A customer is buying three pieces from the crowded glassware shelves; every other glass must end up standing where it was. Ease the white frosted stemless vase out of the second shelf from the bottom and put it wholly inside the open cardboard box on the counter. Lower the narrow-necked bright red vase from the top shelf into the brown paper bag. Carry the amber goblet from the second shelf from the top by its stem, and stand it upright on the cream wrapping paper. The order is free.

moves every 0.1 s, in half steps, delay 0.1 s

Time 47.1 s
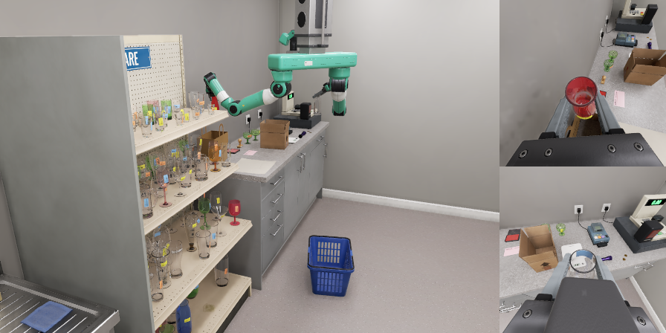C518 R614605983438556555566500575046e643616912 L436596905503562578600500497038e473599840

L504540493497512500500
L506560490494516500500
L509586484493522502500
L510604479490528502500
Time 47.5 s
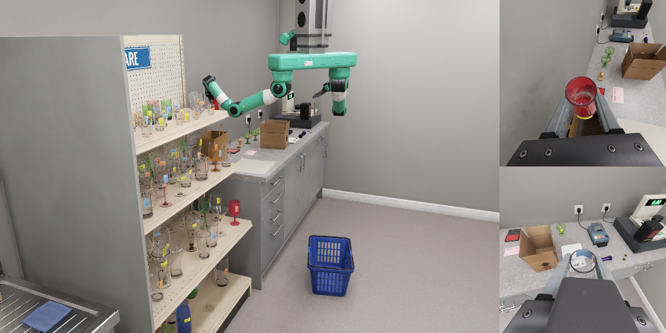C518 R614605983438556555566500575046e643616912 L437603904507564577600500490038e474600839

L511618478490530502500
L512626476490532502500
L511628478490528502500
L508628481490524502500
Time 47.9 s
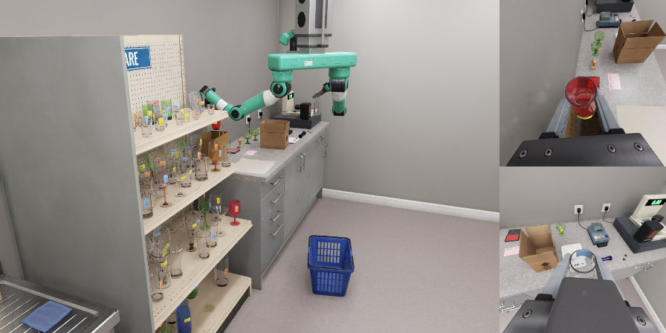C518 R614605983438556555566500575046e643616912 L438622901519568571597500474038e476605837

L506624487490516502500
L503624490493512502500
L502620494493506502500
L501616493
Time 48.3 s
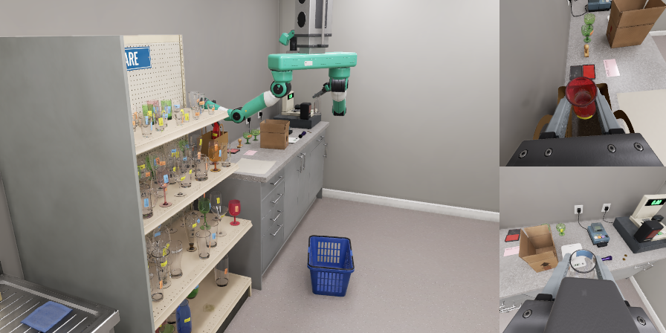C518 R614605983438556555566500575046e643616912 L439642899525571566594500465038e478608836

L498606496496500502500
L500596497496500502500
L498580499
L500562500
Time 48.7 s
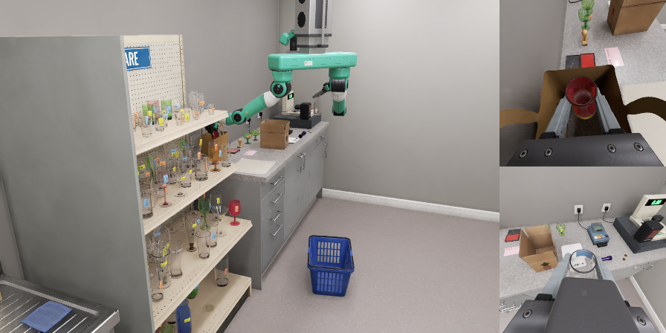C518 R614605983438556555566500575046e643616912 L439659898525572564593500464038e479610836

L498542499
L500526500
L498514499
hold
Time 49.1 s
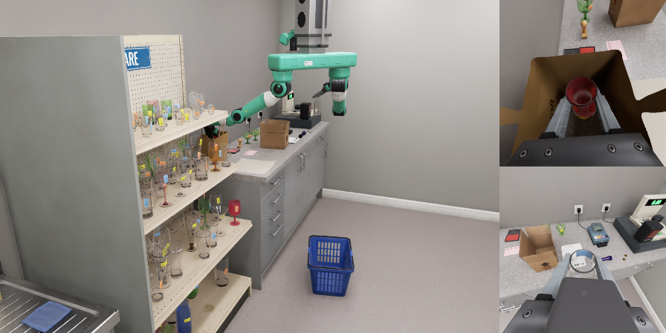C518 R614605983438556555566500575046e643616912 L439667898525573564593500464038e478609836

hold
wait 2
L499500502
L499504502
L500510500
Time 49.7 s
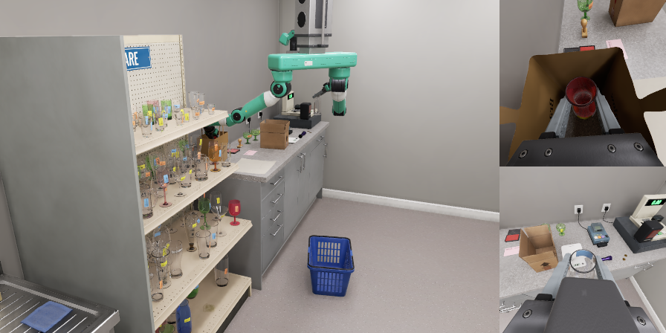C518 R614605983438556555566500575046e643616912 L439667898525573564593500464038e478609836

L500512500
L500514500
L500514500
L500514500
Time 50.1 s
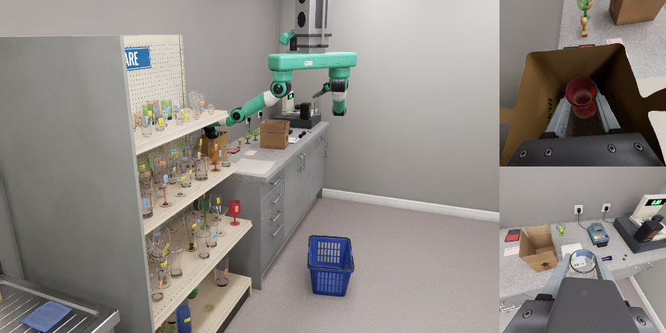C518 R614605983438556555566500575046e643616912 L439669898525573564593500464038e477608837

L500514500
L499514502
L500498500
hold
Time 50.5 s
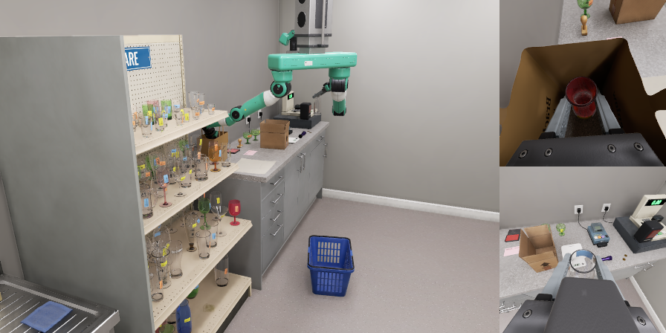C518 R614605983438556555566500575046e643616912 L439671898525573564593500464038e476606837

hold
L500498500
hold
hold
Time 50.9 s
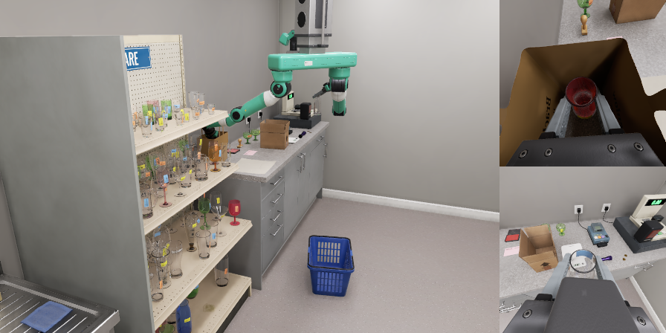C518 R614606983438556555566500575046e643616912 L439671898525573564593500464038e477607837

L500500500500500500519
hold
hold
hold
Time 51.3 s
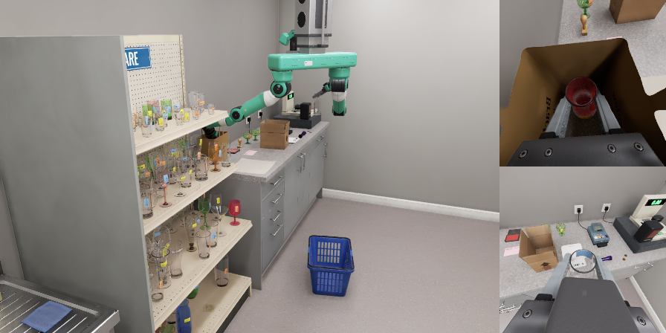C518 R614605983438556555566500575046e643616912 L439671898525573564593500464044e477607837

L500500500
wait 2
L499496502
L500490500
L500476500
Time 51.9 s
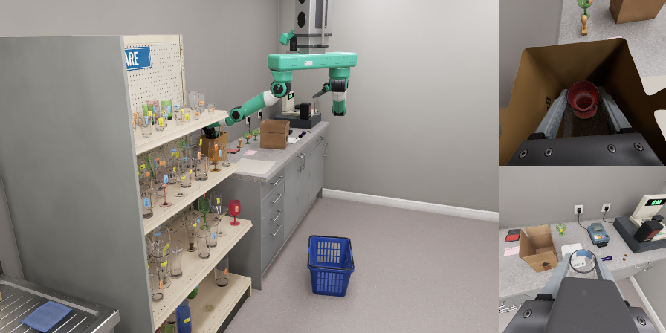C518 R614605983438556555566500575046e643616912 L439671898525573564593500464057e477607837

L500464500
L500446500
L502432501
L502414501
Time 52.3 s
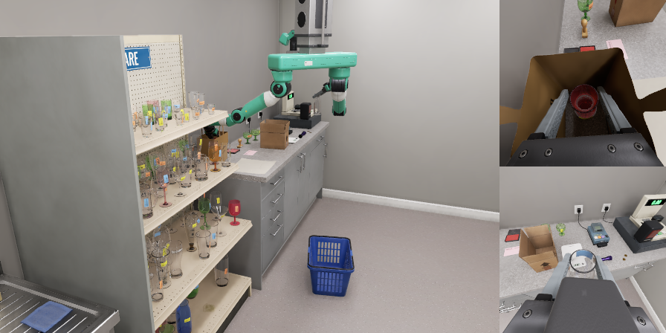C518 R614605983438556555566500575046e643616912 L439666898525573564593500464057e478609836

L502400501501500498500
L502386504504498498500
L505374507508498497500
L511368509511494496500
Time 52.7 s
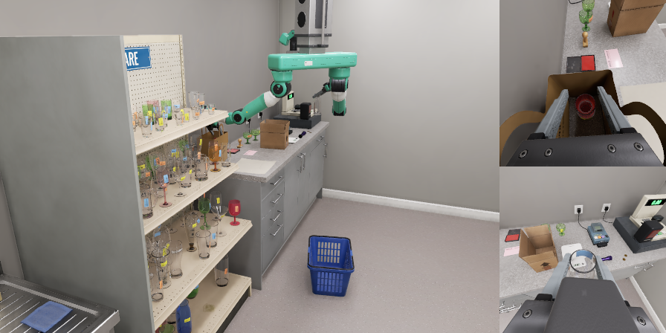C518 R614605983438556555566500575046e643616912 L439651898524573564594500465057e479610836

L520366514515492495500
L535378514519488493500
L555394513522484493500
L580420505523480491500
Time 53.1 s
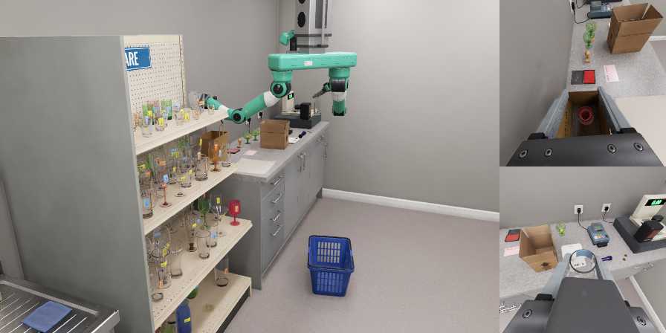C518 R613605983438556555566500575046e643616912 L441630900522568570595501469057e478610836

L599444498524478494500
L610476486522478493500
L611504471521480494500
L603532456518482494500
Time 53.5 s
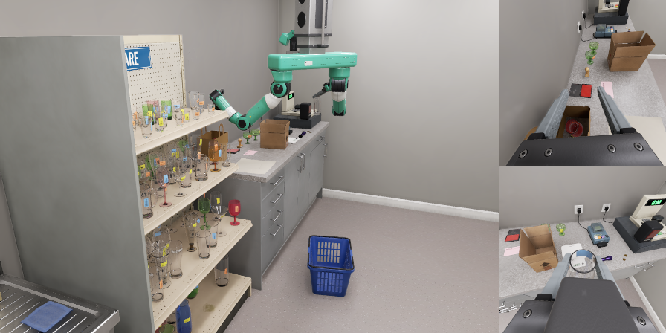C518 R614605983438556555566500575046e643616912 L455619900515558580598501481057e487621833

L592552442515484497500
L580568431513484498500
L573578423511484499500
L575578422511484499500
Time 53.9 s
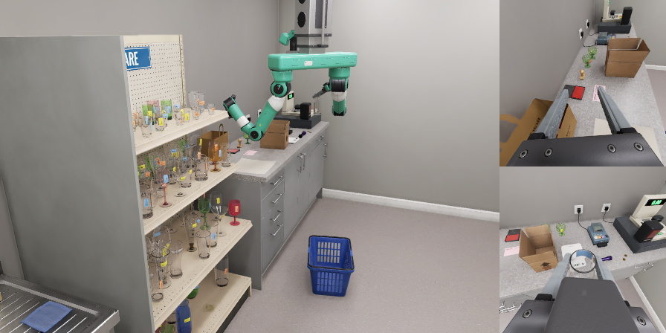C518 R614605983438556555566500575046e643616912 L470626892508551586600501491057e506635824

L579574423510484501500
L577560431510484501500
L572546443507486501500
L556532459507488501500
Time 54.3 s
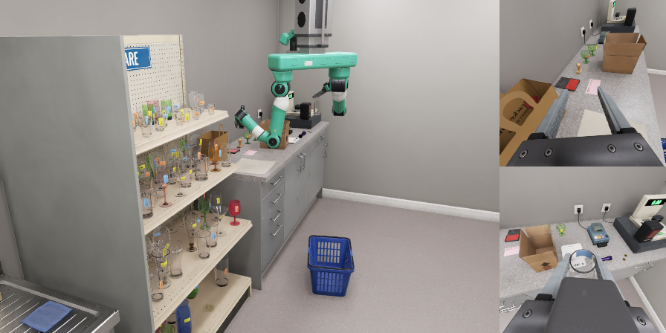C518 R614605983438556555566500575046e643616912 L482638879499545589600501500057e531642815

L542520473504492501500
L524510484
hold
L504502498
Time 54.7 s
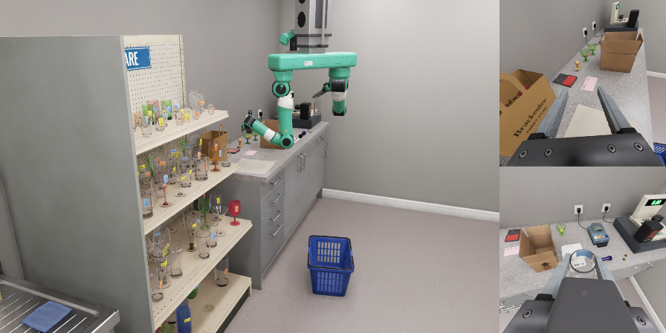C518 R614605983438556555566500575046e643616912 L490642874494542590600502506057e547642813

hold
hold
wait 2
B500500505
B501499516
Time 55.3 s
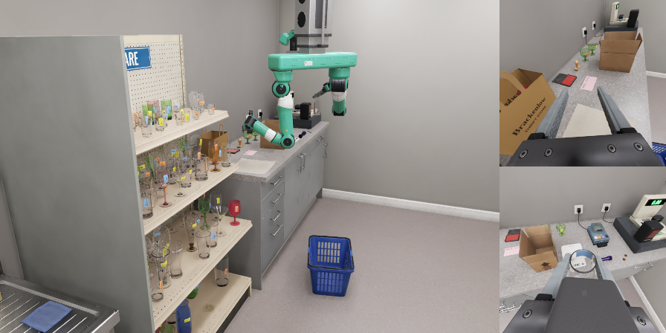C518 R613605983438556555566500575046e643616912 L491642873494542590600502506057e547642813

L500500500 B501499530
B502498543
B502497554
B503497564
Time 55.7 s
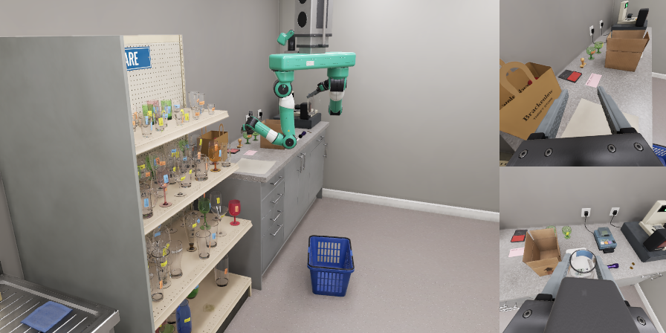C518 R600606986433556549559500581046e637616917 L488642865486542589599502515057e549642811

B503497573
B503497578
B503496581
B504496581
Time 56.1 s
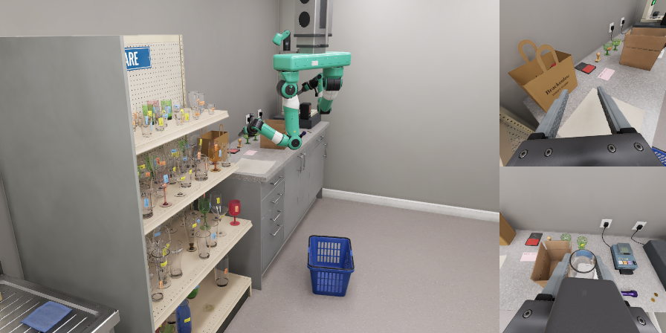C518 R569606989424556534541500591046e621616928 L484642847468542585594502535057e555642807

B504496579
B503497575
B503497568
B502497558
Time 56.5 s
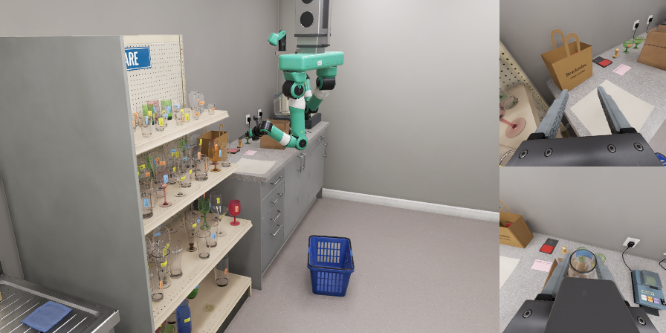C518 R536605984419556517520500598046e600616936 L485642827450542575584502555057e563642804

B502498547
B501499535
B501499521
hold
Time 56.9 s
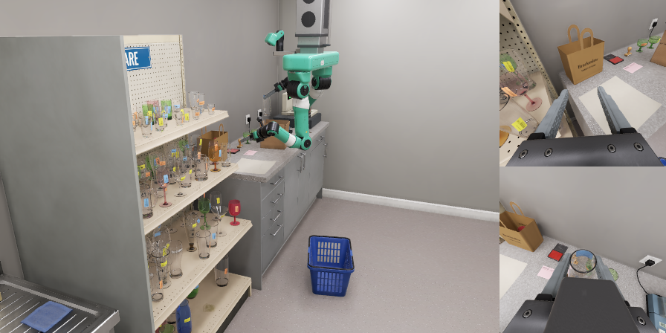C518 R518605978417556506508500600046e586616939 L487642816441542568576502565057e568642802

hold
hold
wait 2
R500504500 L497502492500498500478
R503510500498500499500 L493506481502496501500
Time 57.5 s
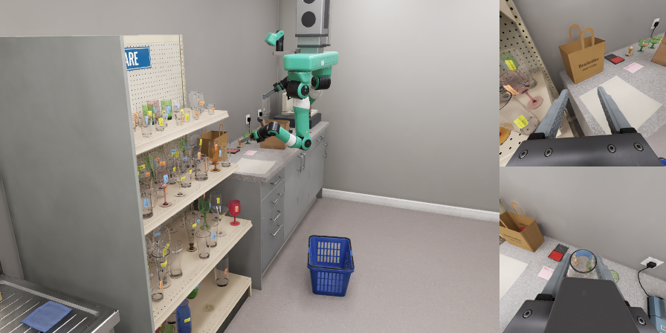C518 R518605978417556506507500600046e584616939 L487642816440542568576502565057e568642802

R503522500497500495500 L486512461502494501500
R506534500495500493500 L480518443503490503500
R506548500493498489500 L471526420503486503500
R508560497492498488500 L467532401506482502500
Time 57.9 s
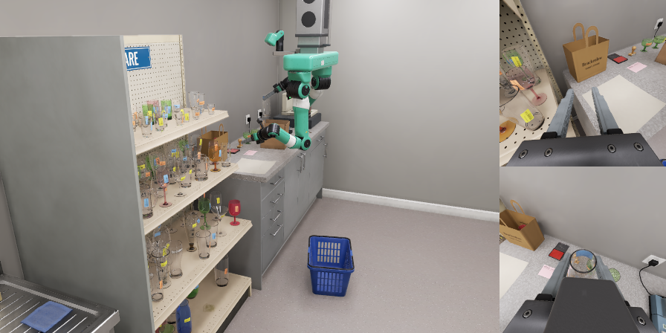C518 R518608978418557505507501600046e585617938 L485644811438542567574502567035e567642802

R510568498490498487500 L460536387506478502500
R510574498489498485500 L458538380506476502500
R510576498489498485500 L451538382505476504500
R510574498489498485500 L447540386505478504500
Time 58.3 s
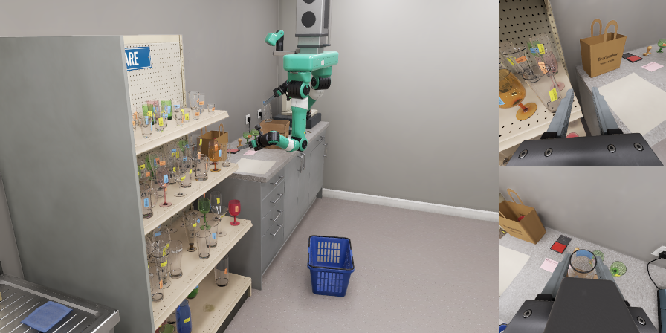C518 R519619977422563501506506600046e585619936 L479649794431538562567500574035e561643798

R511576496490498484500 L441540397503478505500
R510574498490498484500 L434540405503478505500
R510572498490498484500 L428540418502478504500
R510570498489500485500 L426540426502480504500
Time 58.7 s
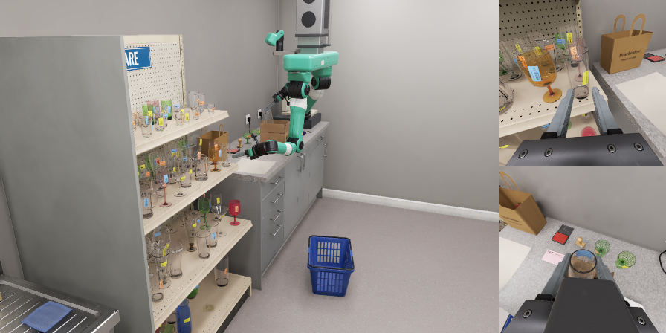C518 R521631977428569496506511599046e585621934 L471655777423534554558500582035e555642790

R510562498490500487500 L431536439502482504500
R508552499492500488500 L441530449502486504500
R506538500 L456522462500488503500
R506526500495500493500 L468516476
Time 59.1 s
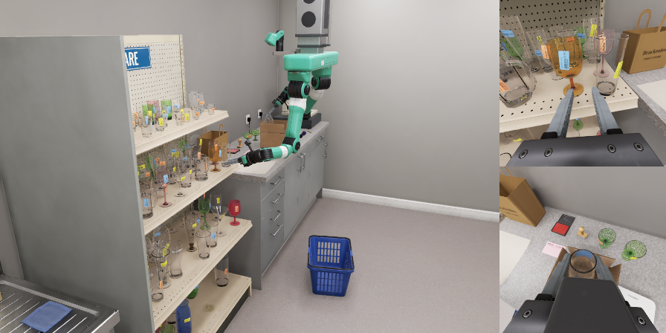C518 R522642977433574492506516599046e585622933 L460661766418531547550500587035e549641783

R503514500 L483510486500494500500
hold
hold
hold
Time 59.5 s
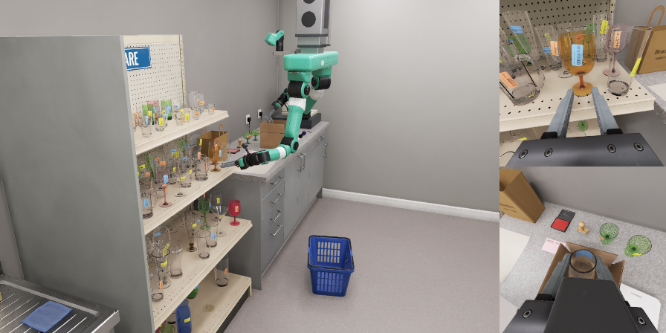C518 R523645977435576491507518598046e585622933 L456663763416531544546500589035e547640781

R501504498500500497500 L496500502
R504512498498500493500 L490502505
R510524495496502486500 L484504510
R515538495494504479500 L477504512
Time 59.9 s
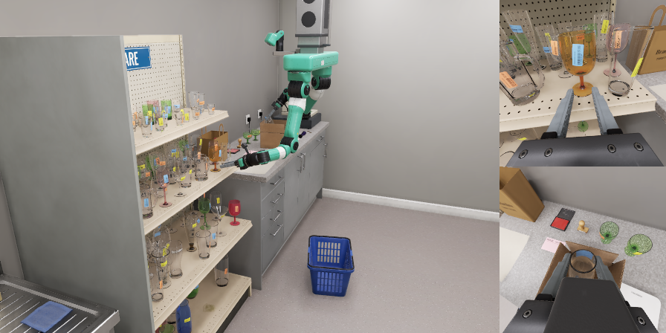C518 R523646976437577490507518598046e585622933 L455663763416531544546500589035e547640781

R519550493494506474500 L471506515
R521558491492508469500 L464506517
R522562490492508467500 L462508520
R523562488492508467500 L460508519
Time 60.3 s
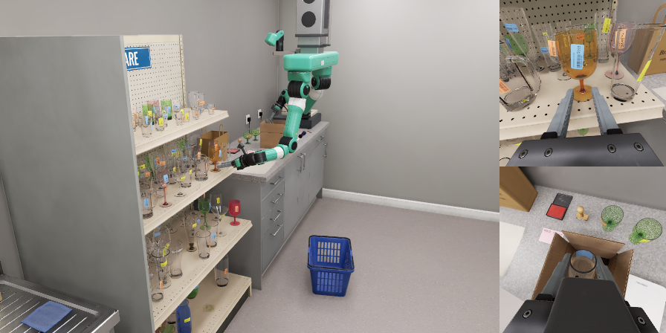C518 R526654975448585489513520597046e583622932 L451664766416531544546500589035e545639781

R523560491490508468500 L462508520
R521554491492508472500 L462508520
R514546493493506478500 L463508519
R504538495496504483500 L467506517
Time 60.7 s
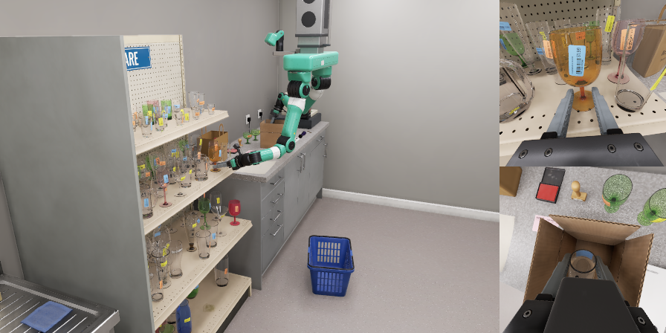C518 R529664974462592487520522595046e581622931 L444665769416531544546500589035e542639780

R494532498496502489500 L476506513
R485526503 L484504510
R480524504500502497500 L490502505
R475522505
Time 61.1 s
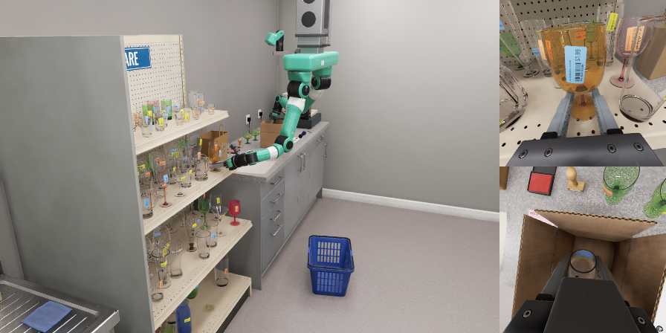C518 R528670973467593486523522595046e579621932 L440666771416531544546500589035e540638780

R475522505502502501500
R475524505
R478530505502500504500
R482534503
